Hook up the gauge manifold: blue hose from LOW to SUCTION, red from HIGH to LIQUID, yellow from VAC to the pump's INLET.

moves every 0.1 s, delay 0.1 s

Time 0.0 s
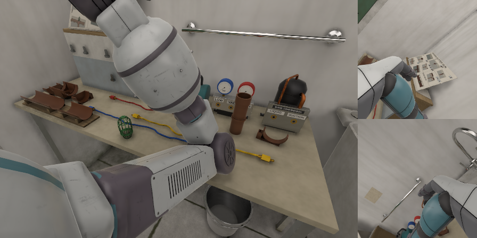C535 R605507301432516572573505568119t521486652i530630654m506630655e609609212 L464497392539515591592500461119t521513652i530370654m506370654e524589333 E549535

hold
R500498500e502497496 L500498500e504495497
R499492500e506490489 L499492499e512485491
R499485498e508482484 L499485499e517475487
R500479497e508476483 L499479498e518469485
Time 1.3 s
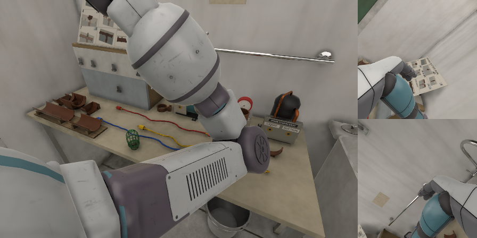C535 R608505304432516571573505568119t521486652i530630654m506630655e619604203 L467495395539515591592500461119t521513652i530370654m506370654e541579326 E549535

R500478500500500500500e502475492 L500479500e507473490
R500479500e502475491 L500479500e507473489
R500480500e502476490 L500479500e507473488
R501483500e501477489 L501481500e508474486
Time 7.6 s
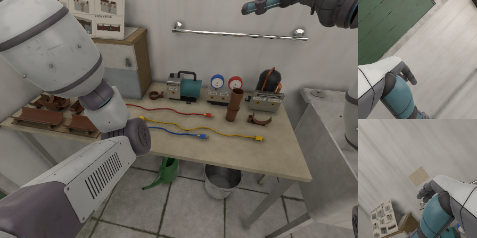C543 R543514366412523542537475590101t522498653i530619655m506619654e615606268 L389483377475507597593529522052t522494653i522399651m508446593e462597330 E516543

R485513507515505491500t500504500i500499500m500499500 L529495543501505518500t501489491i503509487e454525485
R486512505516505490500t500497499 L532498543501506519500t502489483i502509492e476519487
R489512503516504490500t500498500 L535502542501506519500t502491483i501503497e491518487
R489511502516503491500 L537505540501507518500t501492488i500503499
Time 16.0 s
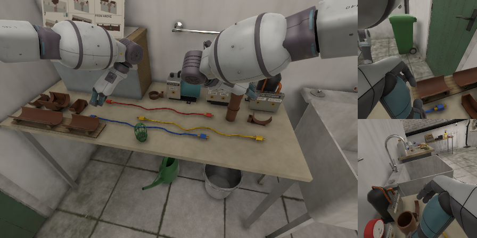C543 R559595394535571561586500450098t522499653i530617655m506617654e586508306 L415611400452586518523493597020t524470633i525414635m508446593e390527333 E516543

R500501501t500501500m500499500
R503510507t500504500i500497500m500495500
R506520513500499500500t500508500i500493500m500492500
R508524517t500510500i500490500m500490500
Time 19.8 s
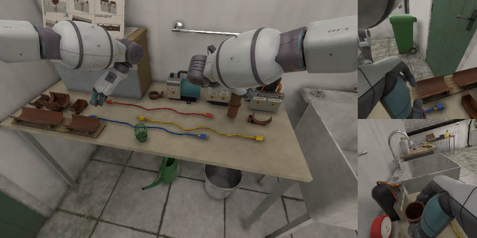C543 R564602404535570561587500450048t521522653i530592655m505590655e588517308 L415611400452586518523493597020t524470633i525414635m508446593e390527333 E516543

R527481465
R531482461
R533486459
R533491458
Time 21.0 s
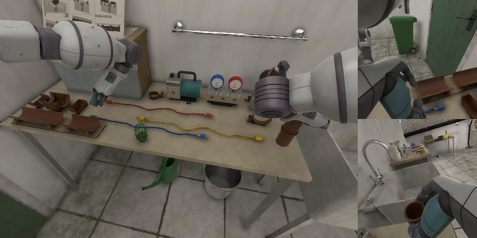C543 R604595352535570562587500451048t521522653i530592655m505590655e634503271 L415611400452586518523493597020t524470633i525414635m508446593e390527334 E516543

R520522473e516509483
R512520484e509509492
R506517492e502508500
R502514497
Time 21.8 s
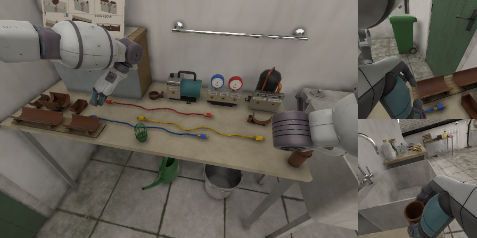C543 R614609340535570562587500451048t522522653i530592655m505590655e642510264 L415611400452586518523493597020t524470633i525414635m508446593e390527334 E516543

hold
Rt500514498i499490498m501496498
Rt500505499i500496499m500498499
Rt500499500i500501500m500501500
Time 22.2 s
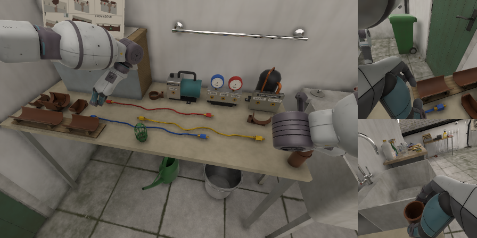C543 R614609340535570562587500451048t523522653i530592655m506590655e642510264 L415611400452586518523493597020t524470633i525414635m508446593e391527334 E516543

hold
Rt499499500i500501500m500501500
Rm500501500
Rt500498500i500502500m500503500
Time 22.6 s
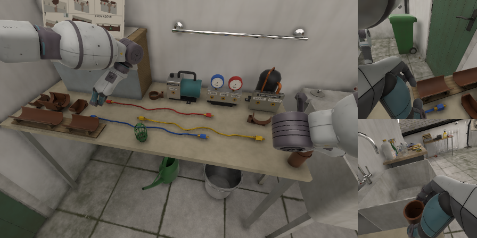C543 R614609340535570562587500451051t523520653i531594655m505591655e642510264 L415611400452586518523493597020t524470633i525414635m508446593e390527334 E516543

Rt499494500i500506500m500508500
Rt499491500i499511500m500511500
Rt499490500i499511500m500512500
Rt499491500i499509500m500511500
Rt500495500
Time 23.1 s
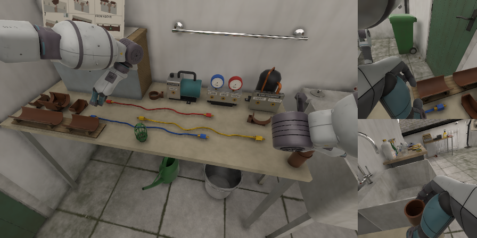C543 R614609340535571562587500451070t522512653i530604655m505601655e642510264 L415611400452586518523493597020t524470633i525414635m508446593e390527334 E516543

Rt500498500i500502500
hold
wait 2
R500498500
R498493496
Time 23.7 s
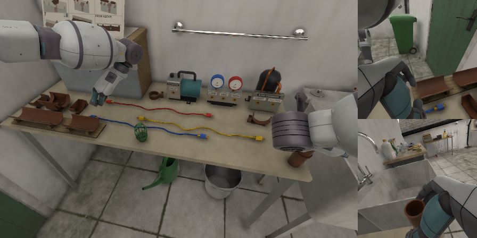C543 R614609340535571562587500451080t521508653i530608655m505608655e642510264 L415611400452586518523493597020t524470633i525414635m508446593e390527334 E516543

R495488491
R492482486
R490477483
R490476484
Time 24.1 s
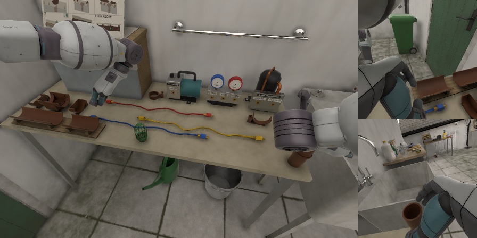C543 R612604336535571562587500451080t521508653i530608655m505608655e643508262 L415611400452586518523493597020t524470633i525414635m508446593e390527333 E516543

R492479485e502488491
R495487491e500490495
hold
hold
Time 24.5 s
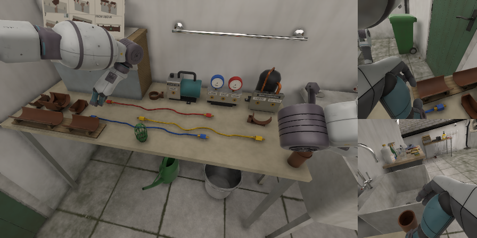C543 R608596330535570562587500451080t521508653i530608655m505609655e644503258 L415611400452586518523493597020t524470633i525414635m508446593e391527334 E516543

hold
hold
hold
Ri500501500m500499500
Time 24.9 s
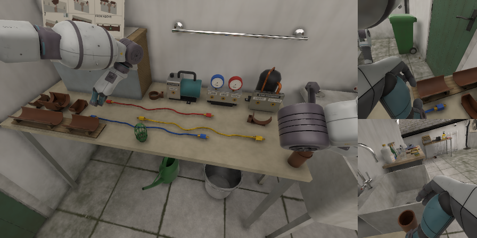C543 R608596330535571562587500451080t521508653i530608655m505609655e643503258 L415611400452586518523493597020t524470633i525414635m508446593e390527333 E516543

Rt500496501i498506501m500488498
Rt500488500i495513500m501462479
Rt500482499i493516499m502452457
Rt500483498i494515497m503461444
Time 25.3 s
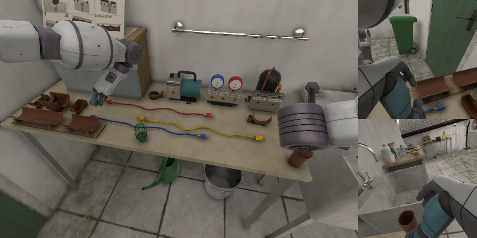C543 R608596330535571562587500451080t521503654i528615656m505593650e643503258 L415611400452586518523493597020t524470633i525414635m508446593e390527334 E516543

hold
hold
Rm500499494
hold
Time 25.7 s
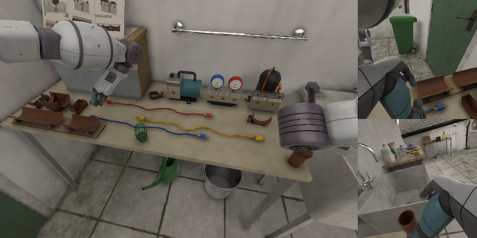C543 R608596330535571562587500451084t521486652i522628653m508555595e643503258 L415611400452586518523493597020t524470633i525414635m508446593e390527334 E516543

R498499500499501502500t500503501i499497501
R494496501497502506500t500506501i499493501
R490493501495504510500t500509501i500490501
R486492501492505512500t500511500i500490500
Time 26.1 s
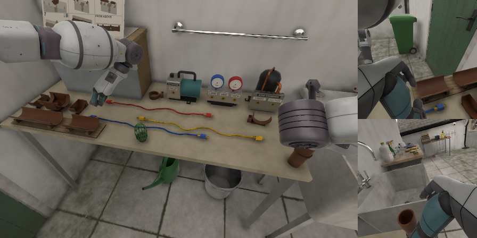C543 R608595330534572560586501450082t521487652i521626654m508555593e644502258 L415611400452586518523493597020t524470633i525414635m508446593e390527334 E516543

R483491502490506514500t500511500i500492499
R480491504490507514500t500511500i500493499
R477493504489508513500t500511500i500492500
R473495505489510512500t500510499i500490496e487497518
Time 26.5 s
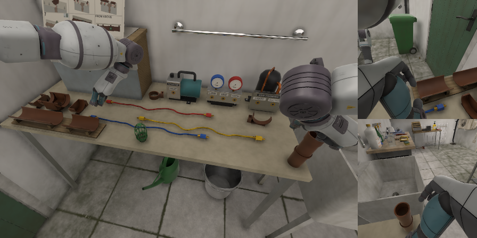C543 R601592330524584549581510442062t521501653i521613655m508554593e643501257 L415611400452586518523493597020t524470633i525414635m508446593e390527334 E516543

R469497507489512511500t501510494i501489491e482496524
R465499509490513509500t502511487i502490486
R463503510491515506500t502511482i503491484
R461507512492516504500i502491489
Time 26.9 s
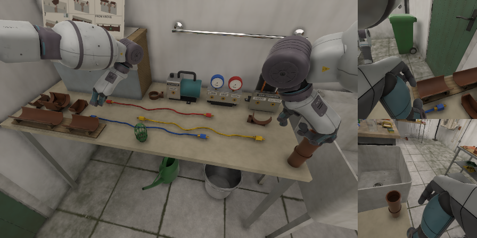C543 R586591332515594530566513426039t523516648i523597646m508554593e636500267 L415611400452586518523493597020t524470633i525414635m508446593e390527334 E516543

R460510514493517502500t500506492i501495495e462502540
R459513515494518500500t500507497i500497499e454492539
R459516516495518499500t500504499i500496500e454500538
R460519517496518497500t500501500
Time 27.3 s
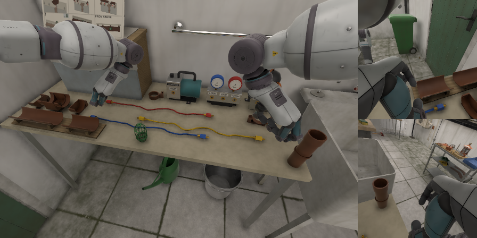C543 R571594336517597517548507412027t524525634i525590635m508554593e619501284 L415611400452586518523493597020t524470633i525414635m508446593e390527334 E516543

R461522518498518496500t501500500
R461525521499518495500t500501500
R460527523499517495500t500502499i500497499m500500499
R459529525500516494500t500501500i500500499e456535528 Le500500500
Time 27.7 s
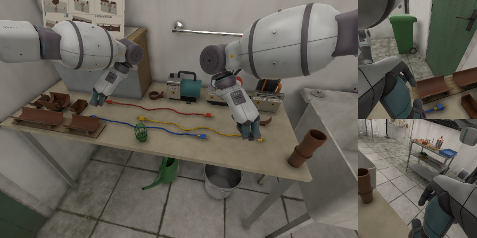C543 R552604345527596504519499402022t524528633i525586635m508554593e601509300 L415611400452586518523493597020t524470633i525414635m508446593e390527334 E516543

R460531527501515493500t500501500i500501500e454536525
R463532529502513493500t500501500e451535522
R464530530503511493500e447532519
R465530532504509492500e445537515
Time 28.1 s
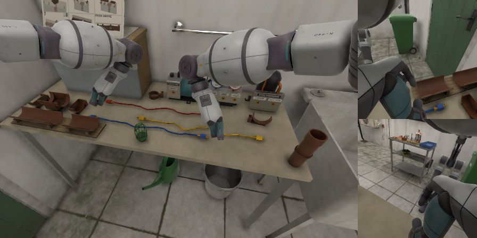C543 R535616356536593496495498400020t524530633i525586635m508554593e580524312 L415611400452586518523493597020t524470633i525414635m508446593e390527333 E516543

R467530532504508492500e448550511
R470527532504507493500e452557505
R476524527504505494500e453552502
R482519521504503494500e457538498
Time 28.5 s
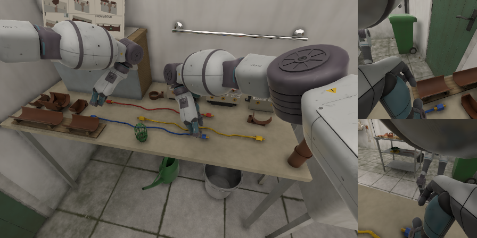C543 R520629370545589493482502402020t524530633i525586635m508554592e557545317 L415611400452586518523493597020t524470633i525414635m508446593e391527334 E516543

R489512514504502496500e469523498
R496505506
hold
R502500501501499499500
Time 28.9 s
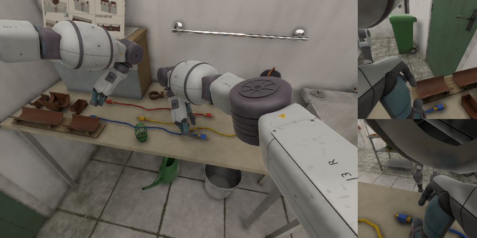C543 R515634376550587494477506403020t524530633i525586635m508554592e543557316 L415611400452586518523493597020t524470633i525414635m508446593e391527334 E516543

hold
hold
R509506499
R517512497500499500500e518510499
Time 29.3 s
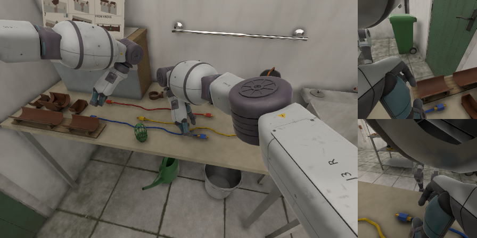C543 R515634376550586495478507403020t524530633i525586635m508554592e543557316 L415612400452586518523493597020t524470633i525414635m508446593e391527334 E516543

R523517496e523515498
R524519496499499500500e521517496
R517521497e512516495
R509520498
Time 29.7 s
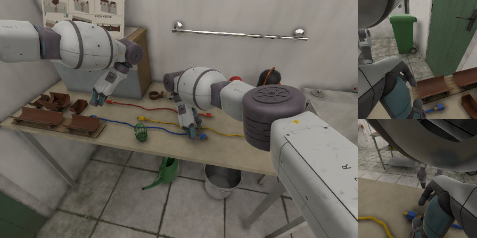C543 R523641375550586495479507402020t524530633i525586635m508554592e551562315 L415611400452586518523493597020t524470633i525414635m508446593e390527334 E516543

R503517499
R500512500
R499507500
Ri499500501m500500501
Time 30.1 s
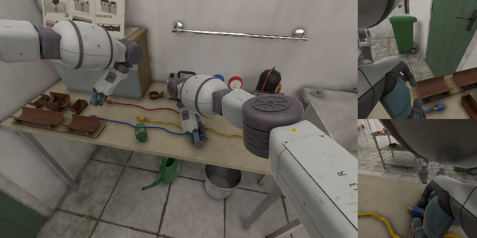C543 R526647374550586495479506402019t524530633i526586634m508554592e551566314 L415611400452586518523493597020t524470633i525414635m508446593e391527334 E516543

hold
R500506501
Ri498501502
R500504500m501500501
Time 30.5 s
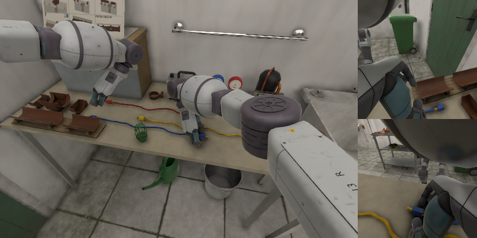C543 R526647374550586495480506402019t524530633i526585634m508554592e551566315 L415611400452586518523493597020t524470633i525414635m508446593e391527334 E516543

R500503501m501500502
R500503501i498502502
hold
Ri499502502
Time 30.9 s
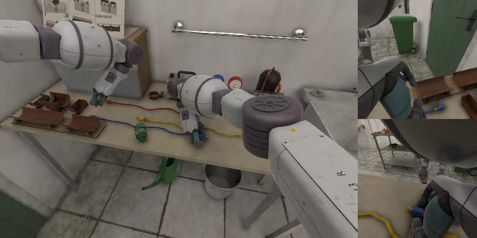C543 R526647374550586495480506402019t524530633i525585635m509554593e551566314 L415611400452586518523493597020t524470633i525414635m508446593e391527334 E516543

R500504501501500500500m499501500
hold
Rt500501500i500499501
Rt500505500i500495500
R500504500
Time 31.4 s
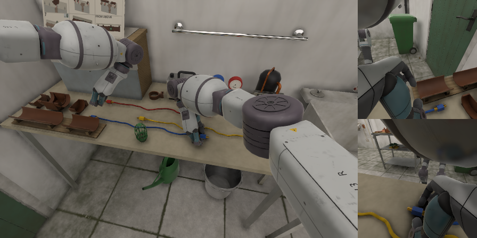C543 R526647374550587495480506402019t524530633i525586635m508555593e551566315 L415611400452586518523493597020t524470633i525414635m508446593e391527334 E516543

Ri500495500
Rt500502500i501496500
Ri501496501
Rt500502500i500496501
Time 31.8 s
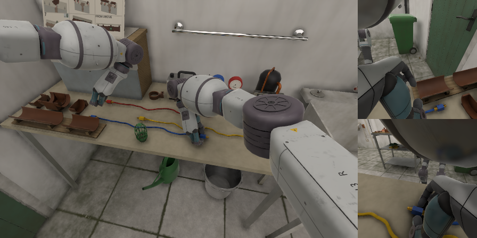C543 R526647374550587495480506402012t524535633i526581634m508555593e552566314 L415611400452586518523493597020t524470633i525414635m508446593e391527334 E516543

Rt500502500i500496501
Rt500503500i499500500
Rt500503500
Rt500503499i500496499m500499500
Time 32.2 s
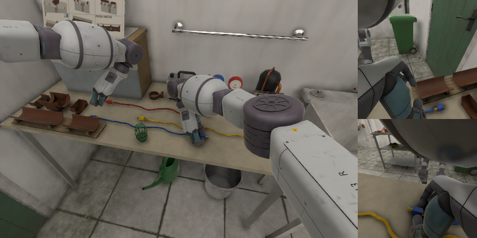C543 R526647374550587495480506402009t524537633i527577635m508555593e552566315 L415611400452586518523493597020t524470633i525414635m508446593e391527334 E516543

Rt501513494i502486494m500499497
Rt502522489i504478489m500500496
Rt503525486i505476486m500500496
Rm500500496
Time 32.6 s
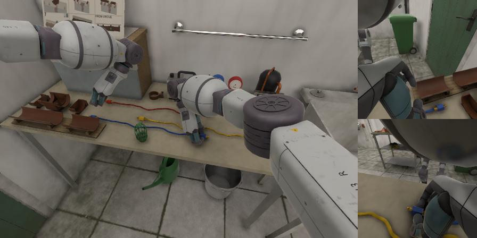C543 R526647374550587495480506402005t524539633i527575634m508554591e552566314 L415611400452586518523493597020t524470633i525414635m508446593e391527334 E516543

R499499500t503525487i501479489m500500496
R499495500i503479489m500500496
R500489500t504524487i503480489m500500496
R500484500t504520489i502483491m500500496
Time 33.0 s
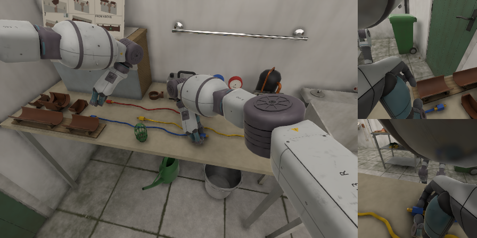C543 R526646374550586496480507402004t522540633i528573633m508555586e552565314 L415611400452586518523493597020t524470633i525414635m508446593e391527334 E516543

R500479500t504516492i502486494m501500496
R500477500t504512494i499490496m501500496e506483503
R500485500t505510495i495492497m500500497e504487502
Rm500501497e500495501
